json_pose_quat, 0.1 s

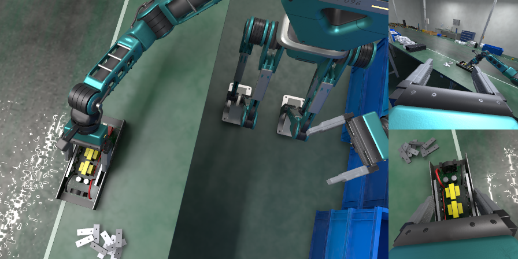R 519 -541 810, 58 -3 -82, -5 -100 0, 94. L 424 -5 1072, 53 -85 -7, -85 -53 -3, 94. Camera 605 -235 1803, -23 -4 -97, -23 97 1
{"right": {"position": [0.519, -0.541, 0.810], "rotation": [0.008, 0.953, -0.026, 0.303], "gripper": 0.094}, "left": {"position": [0.424, -0.005, 1.072], "rotation": [0.322, 0.635, -0.363, 0.601], "gripper": 0.094}}

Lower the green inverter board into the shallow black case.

{"right": {"position": [0.518, -0.541, 0.816]}}
